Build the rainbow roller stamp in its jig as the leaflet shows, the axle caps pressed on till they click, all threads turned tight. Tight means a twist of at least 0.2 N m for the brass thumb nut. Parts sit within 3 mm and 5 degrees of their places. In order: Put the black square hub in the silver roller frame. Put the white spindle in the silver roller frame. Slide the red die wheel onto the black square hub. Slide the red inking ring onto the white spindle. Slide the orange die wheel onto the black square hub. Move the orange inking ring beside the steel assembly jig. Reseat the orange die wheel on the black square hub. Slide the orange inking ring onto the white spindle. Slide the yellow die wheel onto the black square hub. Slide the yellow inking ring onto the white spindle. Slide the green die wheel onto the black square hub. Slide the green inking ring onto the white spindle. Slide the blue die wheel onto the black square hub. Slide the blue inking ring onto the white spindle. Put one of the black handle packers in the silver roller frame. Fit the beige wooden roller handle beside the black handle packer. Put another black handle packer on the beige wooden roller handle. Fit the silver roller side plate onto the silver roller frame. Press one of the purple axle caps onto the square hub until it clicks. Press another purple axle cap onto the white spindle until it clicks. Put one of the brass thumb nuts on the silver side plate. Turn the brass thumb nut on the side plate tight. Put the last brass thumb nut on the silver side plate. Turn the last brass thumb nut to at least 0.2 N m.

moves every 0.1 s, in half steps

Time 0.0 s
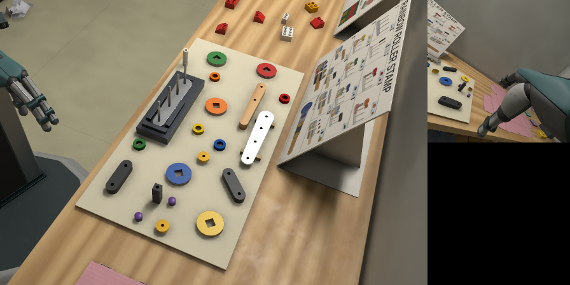C551 R433640372540588474567453442096t515488623i521606624m504606625e440544362

hold
Rm500498500
Ri498500500m500481499
Ri496500500m500456485
Ri495500500m501446462
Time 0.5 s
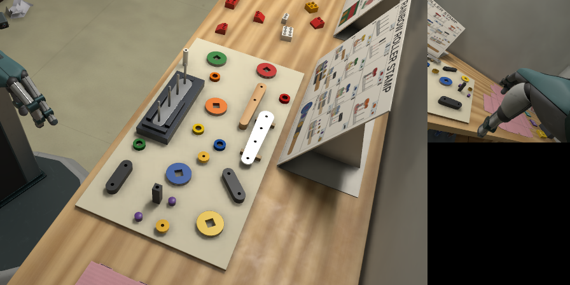C551 R433640372540588474567453442085t515488623i518605624m504571616e440544362

Rm502460457
Ri498500500m502483470
Rm501496488
Rm500499494
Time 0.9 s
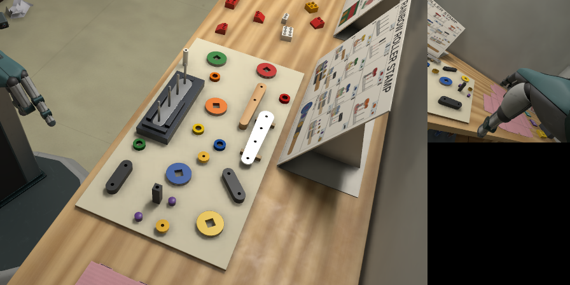C551 R433640372540588474567453442072t515488623i516605624m506543579e440544362

Rm500500495
R500504500
R500518500e500518500
R500534500e500534500
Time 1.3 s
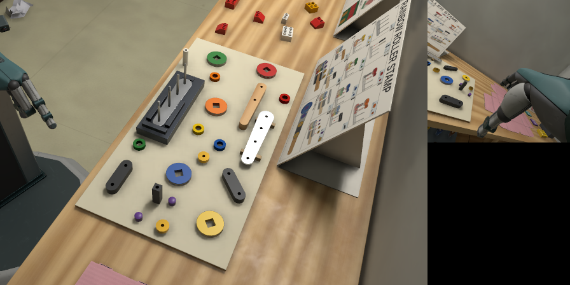C551 R433643372539588474567453442072t515488623i516606624m506543574e440546362

R500546500e500546500
R500550500e499550502
R500548500e500546500
R500542500e500542500
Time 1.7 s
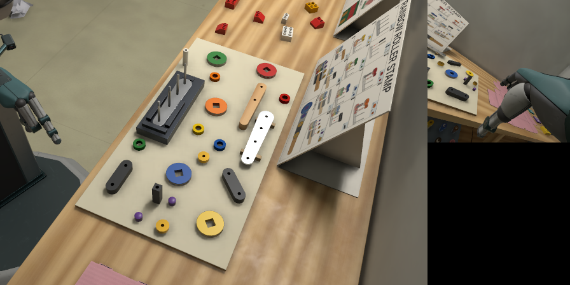C551 R433653372540588474567453442072t515488623i516606624m506543574e440556362

R500542500e500542500
R500538500e500538500
R500526500e501528498
hold
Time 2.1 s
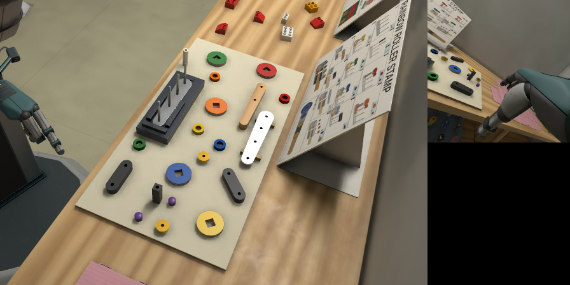C551 R433660373540588474567453442072t515488623i516606624m506543574e440564362

hold
hold
hold
hold
B500500501
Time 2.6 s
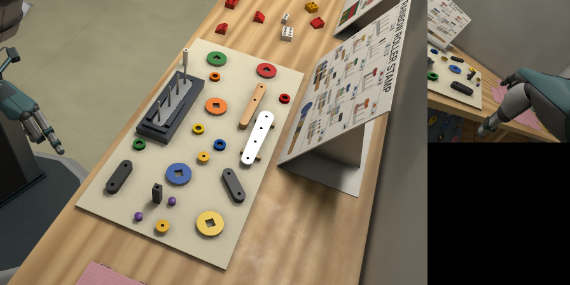C551 R433660372540588474567453442072t515488623i516606624m506543574e440564362

B500500507
B500500516
B500500527
B500500537
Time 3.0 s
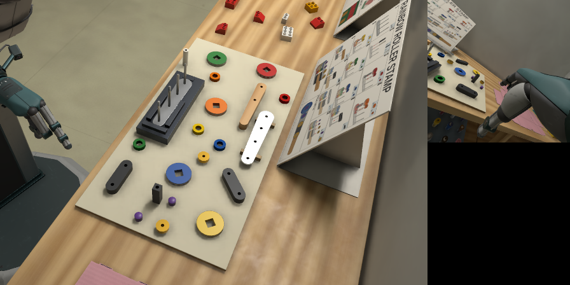C551 R436660377541588476570453446072t515488623i516606624m506543574e442564365

B500500546
B500500554
B500500561
B500500568
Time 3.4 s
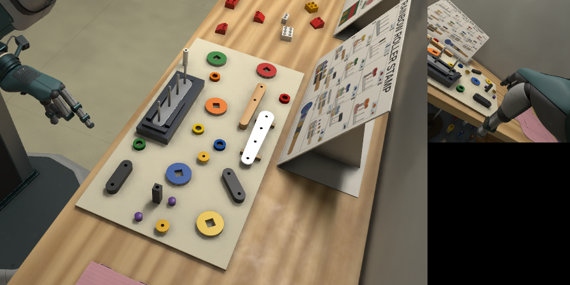C551 R442660389544588483578453459072t515488623i516606624m506543574e450564378

R501500503 B500500573
B500500577
B500500580
R500500500500500500500 B500500582
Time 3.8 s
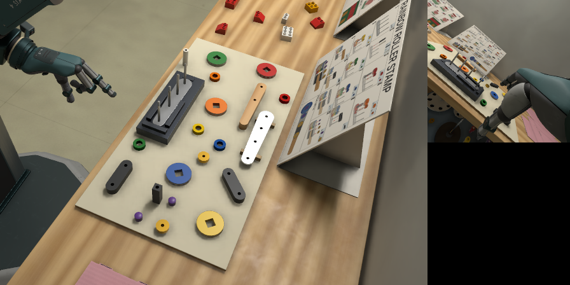C551 R448660409547588494585453478072t515488623i516606624m506543574e458564399

B500500581
B500500580
B500500578
B500500574
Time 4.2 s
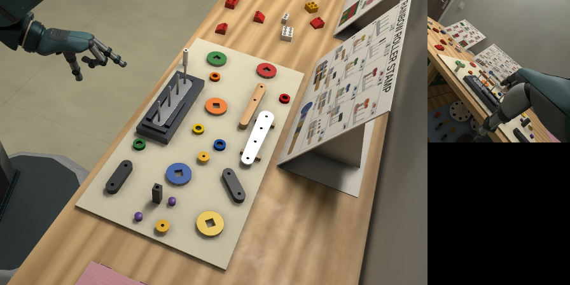C551 R449660429547588505588453499072t515488623i516606624m506543574e461564423

B500500569
B500500562
B500500554
B500500546
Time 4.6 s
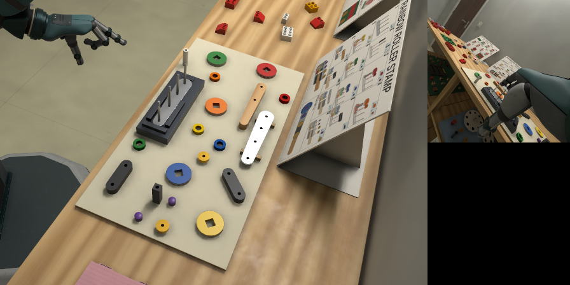C551 R446660444545588514587453514072t515488623i516606624m506543574e459564441

R501500498 B500500537
B500500528
B500500518
B501500508
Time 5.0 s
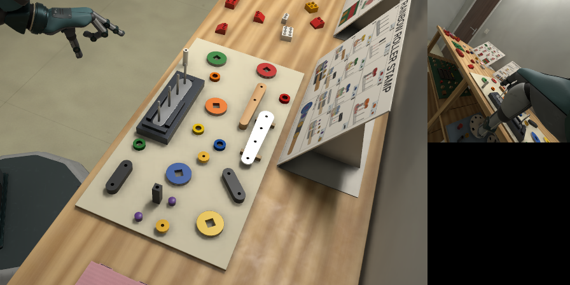C551 R444660450544588517586453521072t515488623i516606624m506543574e457564449

R501500498500500500500 B509500502
B523500500
B536500500
R506502502 B540500500
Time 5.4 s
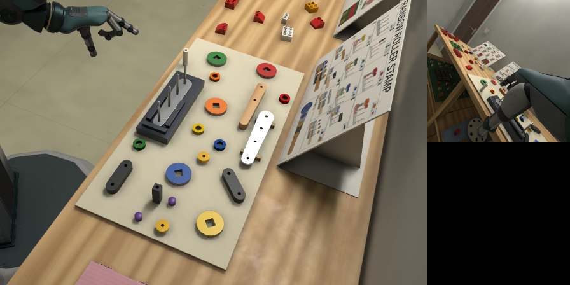C551 R455660453544588517586453521072t515488623i516606624m506543574e465564452

B533500500
B518500500
hold
hold
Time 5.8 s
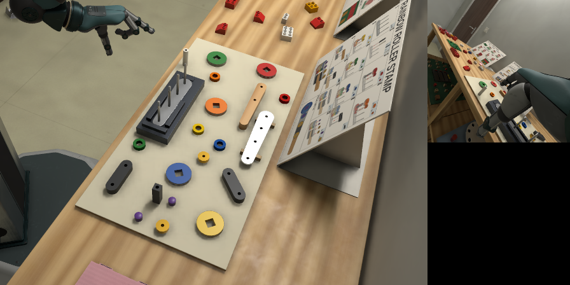C551 R461660455544588517586453521072t515488623i516606624m506543574e474564454

hold
hold
hold
hold
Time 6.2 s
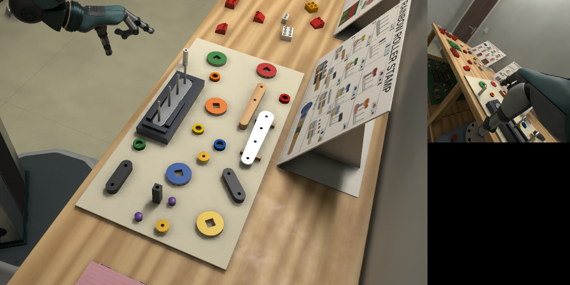C551 R461660455544588517586453521072t515488623i516606624m506543574e474564454

R502494501496500509500
R504490501494500519500
R506484502491500527500
R506482502491500533500
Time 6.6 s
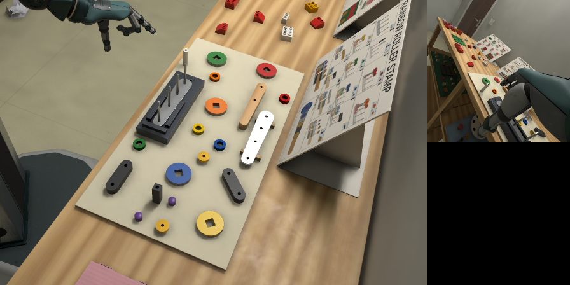C551 R461658455531594513592467523072t515488623i516606624m506543574e476554455

R506480500490500535500
R506482500488500534500
R506482496488500534500
R510484487489504532500t500505501i500495501
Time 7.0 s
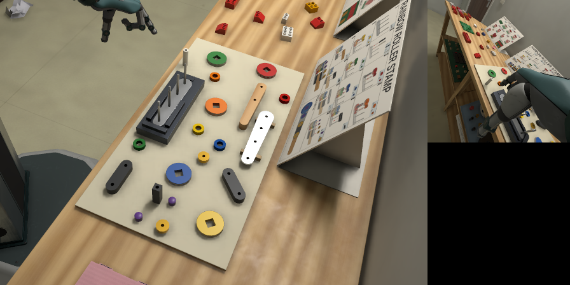C551 R462655454506600505597493524071t515488623i516605624m506543574e475531454

R513492467490508520500t500512501i500489501
R517500447488510508500t500514501i500486501
R522506425487512501500t500513500i500487500
R526510409486516498500t500512500i500487500
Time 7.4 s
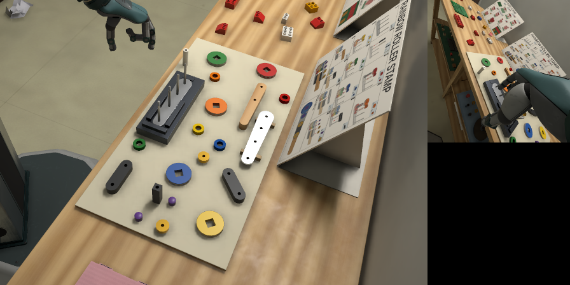C551 R466655441501600496599500516046t515504624i516588625m506543574e476523442

R527512401484516498500t500513500i500487500
R527512396484516498500t500513500i500487500
R527510396484514498500t500511500i500490500
R527510396483512500500t500508500i500496500
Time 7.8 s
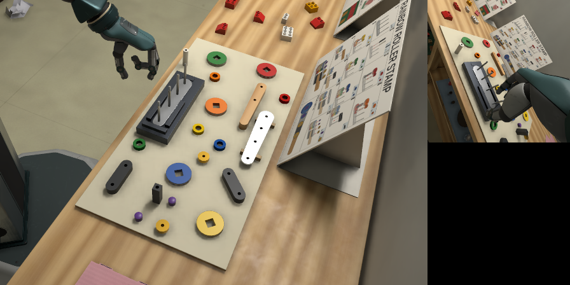C551 R471657420501599485600500505024t515519624i516573625m506543574e476523420

R527510396483510500500t500501500i500497500
R527512396481508499500t500502500
R527512396481506499500t500505499i500493499
R527512396480506501500t500501500i499500500
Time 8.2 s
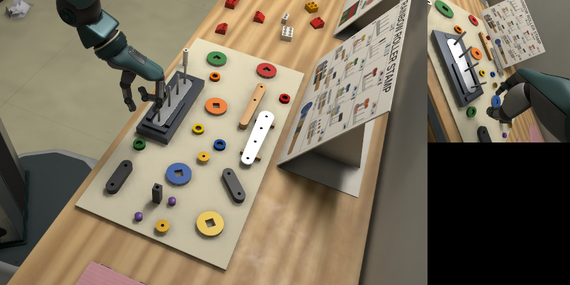C551 R478660398500596472600500499018t515523624i516569625m506543574e472523402

R527510396480504501500t500507499i500493499m500500499
R526510398478500500500t500499500i500502500m500500501
R525512400478498500500m500500501
R524512402478498500500
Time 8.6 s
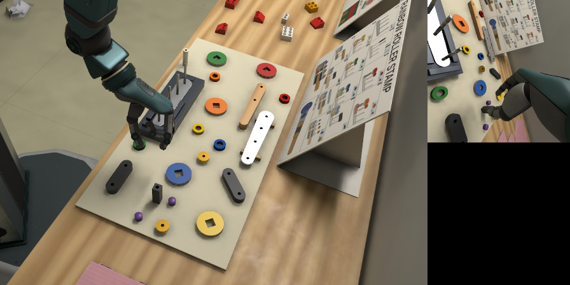C551 R483662376499590457600500499018t515523624i516570625m506543575e467525390

R521514411478498500500
R517516427481498499500
R512518455487498499500
R504522480
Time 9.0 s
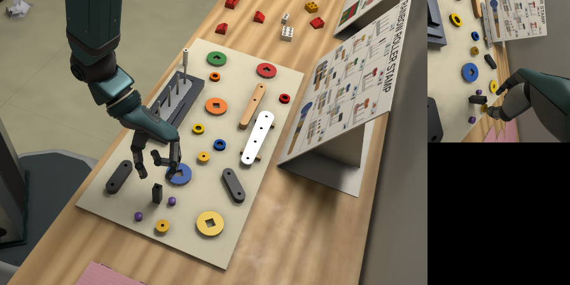C551 R487666362500585448600500500019t515523624i516571625m506543575e464530383

R500514494
hold
hold
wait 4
R503500499506506500500
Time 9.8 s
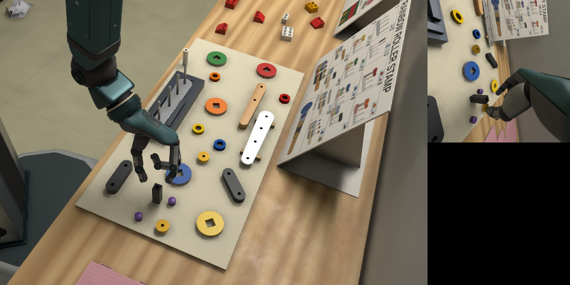C551 R487667362500585447600500500019t515523624i516571625m506543575e464532382

R503498497515512500500
R503498497520518499500
R501498496520522497500
R501498496520522497500
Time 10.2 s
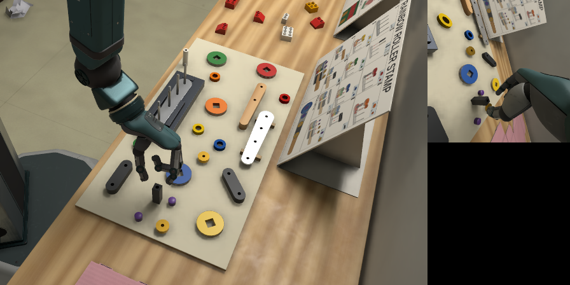C551 R487667362495591459599500488019t515523624i516571625m506543575e463529382

R502498494520524497500
R502498494521524496500
R501498496519524495500
R501500496515522495500
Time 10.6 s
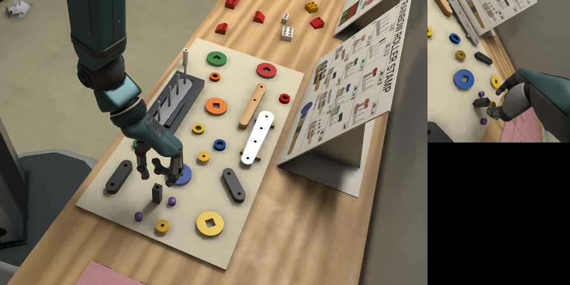C551 R487667362492596475596500471019t515523624i516571625m506543575e462527381

R501500496512518496500
R501500498508510497500
R500498500503504499500
hold
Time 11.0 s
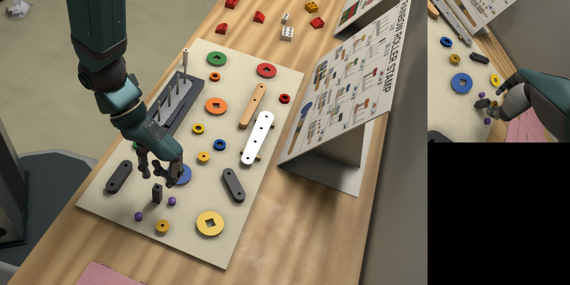C551 R487667361492598481593500463019t515523624i516571625m506543575e461527380

hold
hold
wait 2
R498508499
R499518497
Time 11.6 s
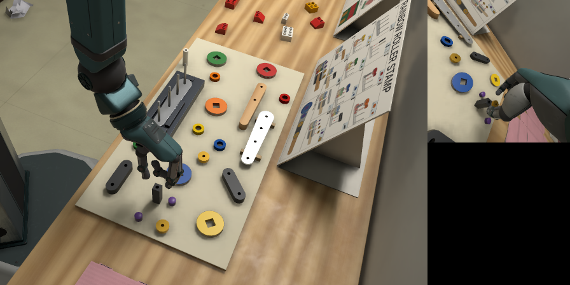C551 R487668361492598481593500463019t515523624i516571625m506543575e461527380

R501526498
R501532498t500504500i500497500
R500530500
R498522499t500504500
